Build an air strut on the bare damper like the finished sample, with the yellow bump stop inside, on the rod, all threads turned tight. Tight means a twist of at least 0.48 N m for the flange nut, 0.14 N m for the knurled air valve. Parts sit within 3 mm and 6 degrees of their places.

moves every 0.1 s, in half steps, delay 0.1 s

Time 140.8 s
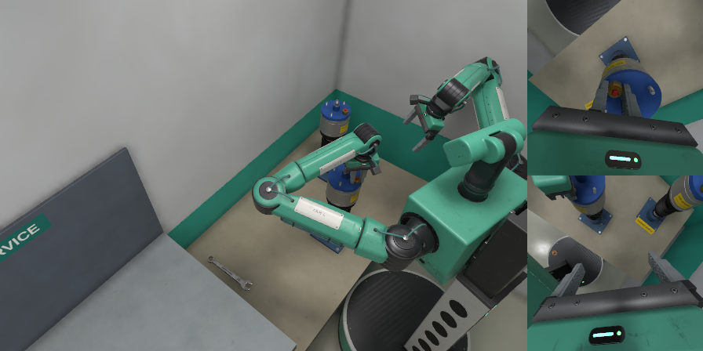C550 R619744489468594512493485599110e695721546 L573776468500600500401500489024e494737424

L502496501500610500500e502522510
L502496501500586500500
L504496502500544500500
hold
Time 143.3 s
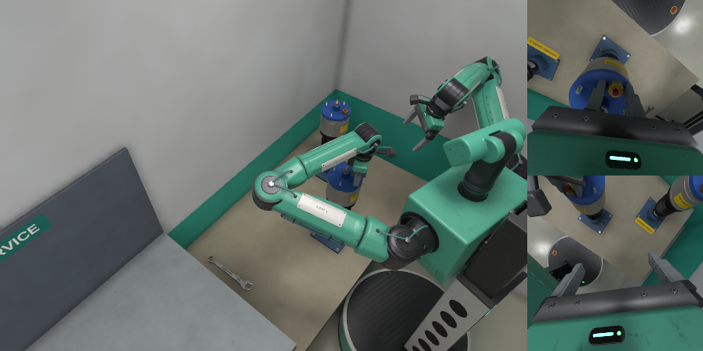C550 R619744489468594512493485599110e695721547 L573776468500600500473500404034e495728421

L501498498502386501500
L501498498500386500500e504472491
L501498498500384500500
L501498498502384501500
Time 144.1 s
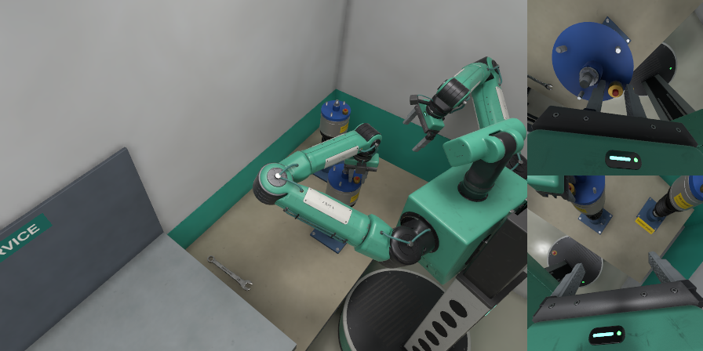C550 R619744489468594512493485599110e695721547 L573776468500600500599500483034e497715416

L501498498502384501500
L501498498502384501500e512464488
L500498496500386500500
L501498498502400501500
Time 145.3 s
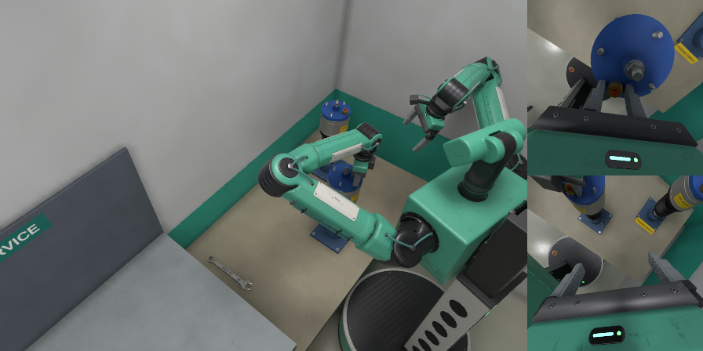C550 R619744489468594512493485599110e695721547 L573775468500600500527501596034e503702413

hold
hold
hold
L501498498501524498500
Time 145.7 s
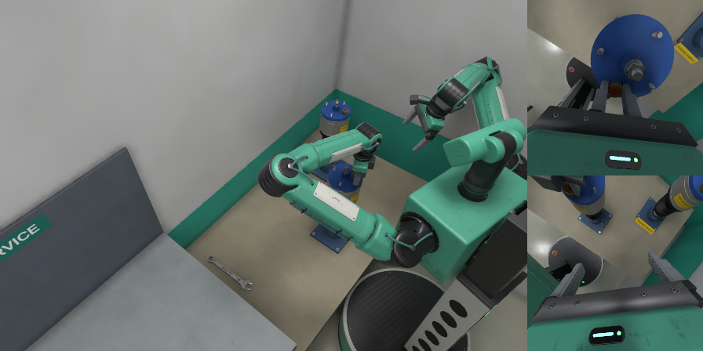C550 R619744489468594512493485599110e695721547 L573775468500600500527501596024e503702413

L501498498501566498500
L501498498500598500500
L501498498498610499500
L502498496499610497500e486534507
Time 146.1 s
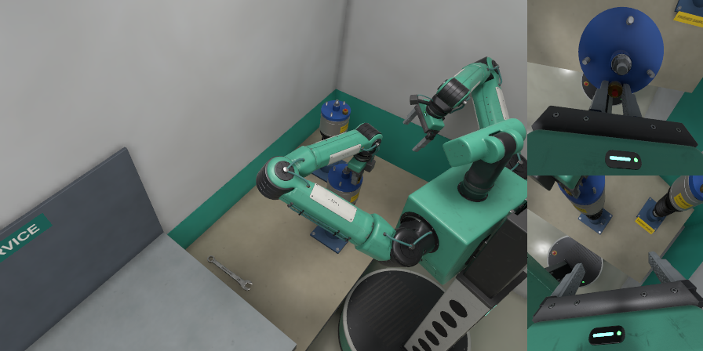C550 R619744489468594512493485599110e695721546 L573775468499600500570500571024e501706414

L502498496498610499500
L502498496498610499500
L502498496498612499500
L501498498498612499500e489534511
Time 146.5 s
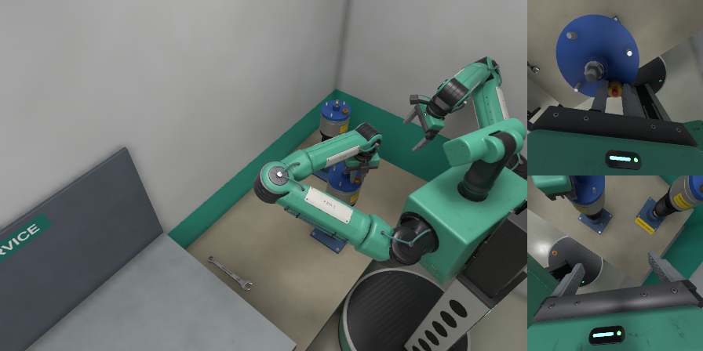C550 R619744489468594512493485599110e695721546 L573776468500600500600500499024e498713416

L501498498498610499500
L499498497498610499500e492528508
L499498497498610499500
L499498497498610499500
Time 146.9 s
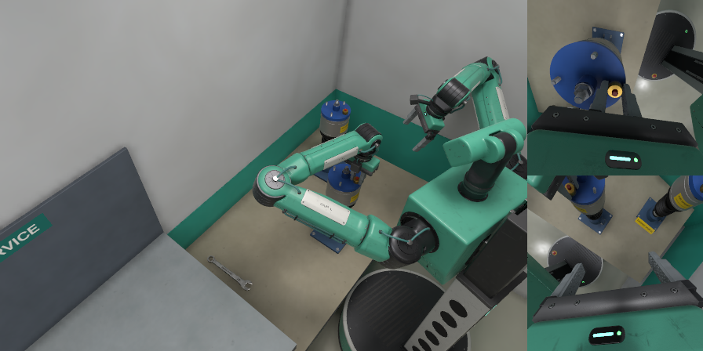C550 R619744489468594512493485599110e695721547 L573776468500600500568500427024e496720418

L499498497498610499500e494530508
L499498497498610499500
L498498499498610499500
L500498500498612499500e496528509
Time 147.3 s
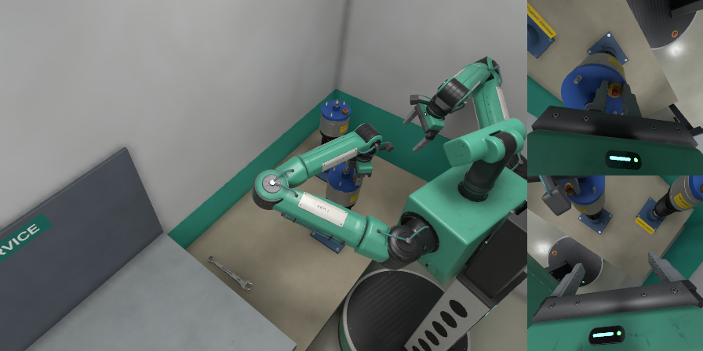C550 R619744489468594512493485599110e695721547 L573776468500600500495500400024e495726420

L500498500498612499500
L500498500500610500500
L500498500500610500500
L500498500500610500500e501524509
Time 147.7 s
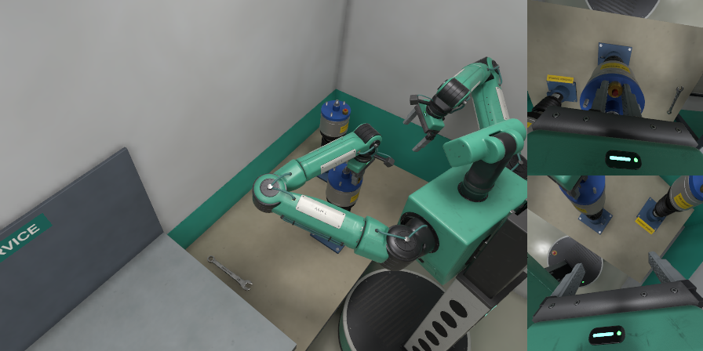C550 R619744489468594512493485599110e695721546 L573776468500600500432500427024e494732422

L500498500500610500500
L501498503500610500500
L501498503498612499500
L502498501500588500500e500518506
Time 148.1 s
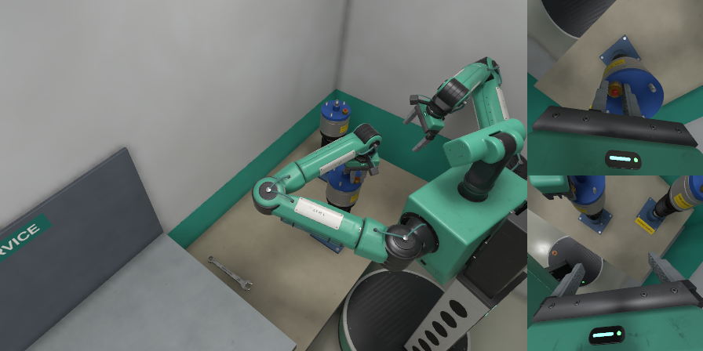C550 R619744489468594512493485599110e695721546 L573776468500600500400500507024e494738423

L501498498500546500500
hold
hold
hold
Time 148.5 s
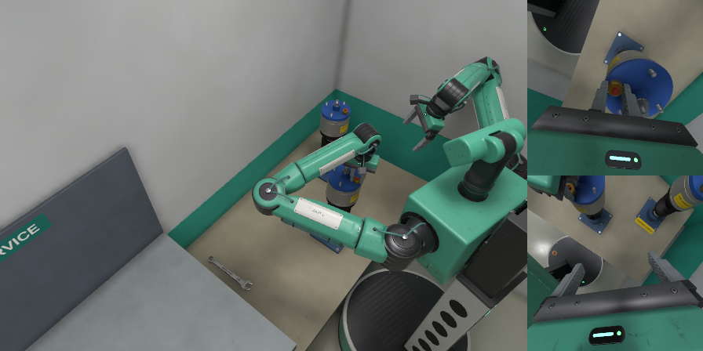C550 R619744489468594512493485599110e695721547 L573776468501600500407501537024e494740424

L501498498499502502510
L501498498499502502509
L501498498500500500500
hold
L502484496
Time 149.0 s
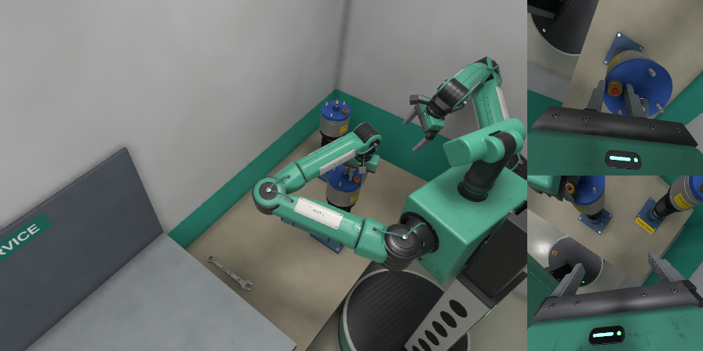C550 R619744489468594512493485599110e695721547 L573776468500600499407500538033e494740425

L501460498e504474500
L501438498e505440489
L501428498e508430486
L484434491502498501500
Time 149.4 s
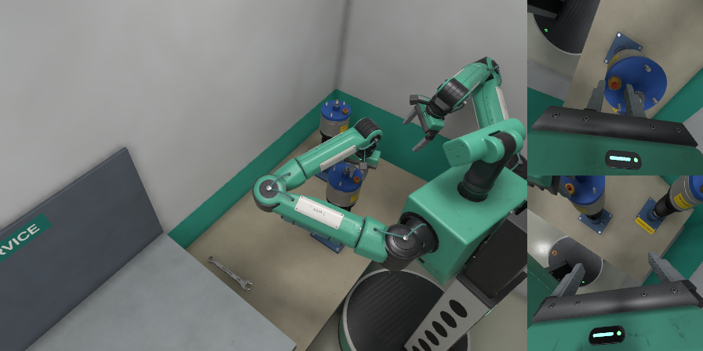C550 R619744489468594512493485599110e695721546 L573769468500600500407500537033e495733424

L455454477504498502500
L428474461507496503500
L414488446509496504500
L411494439512498503500e464528370
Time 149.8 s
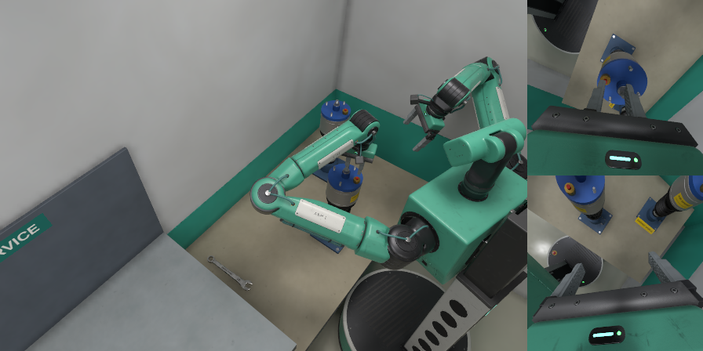C550 R619744490468594512493485599110e695721547 L565758464499600503407498536033e492728413

L414498431513502501500e473534358
L428498435510504502500e481532366
L447500445506504500500
L467498464504502502500
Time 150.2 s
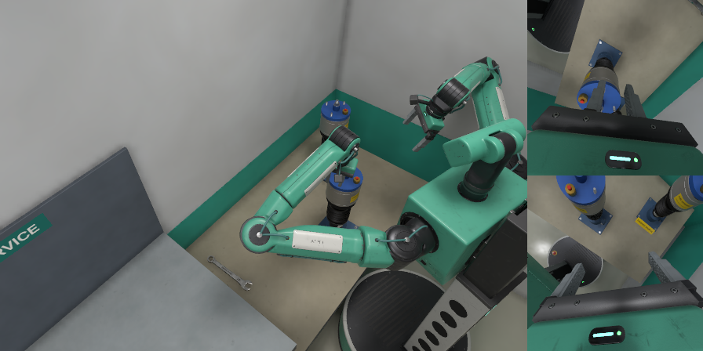C550 R619744489468594512493485599110e695721547 L548758452499599511407495536033e486735384

hold
hold
hold
L503498499
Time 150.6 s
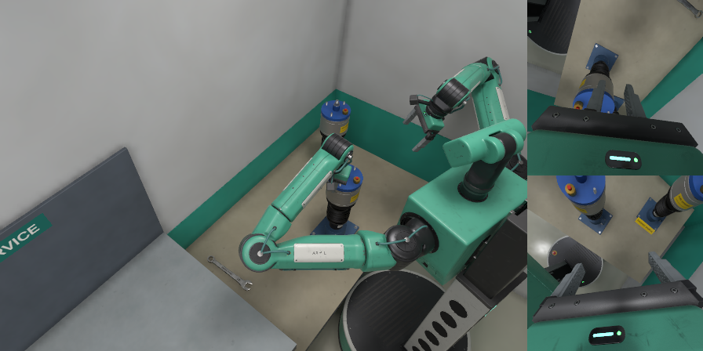C550 R619744489468594512493485599110e695721547 L542758446498599513407493537033e486737376

hold
hold
hold
L503498499
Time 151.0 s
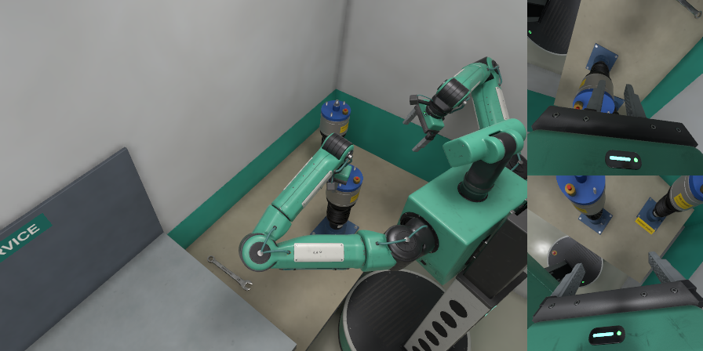C550 R619744489468594512493485599110e695721547 L542758446498599513407493537033e486737376

hold
hold
hold
hold
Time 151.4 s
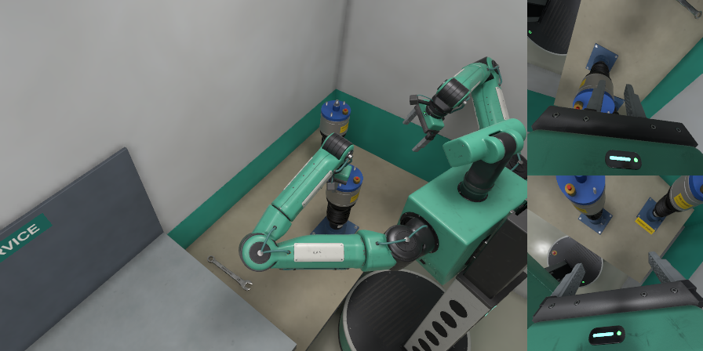C550 R619744489468594512493485599110e695721547 L542758446498599513407493537033e486737376

hold
hold
hold
hold
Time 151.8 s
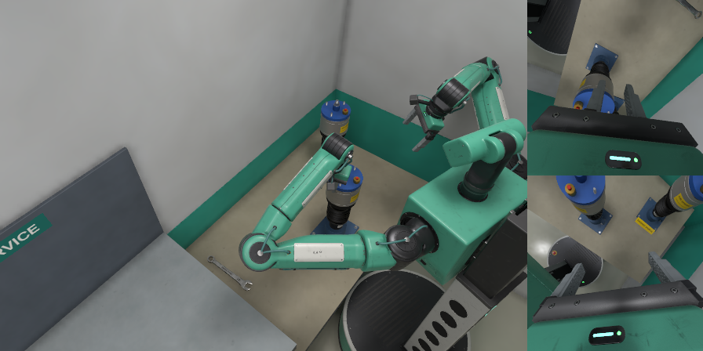C550 R619744489468594512493485599110e695721547 L542758446498599513407493537033e486737376

done
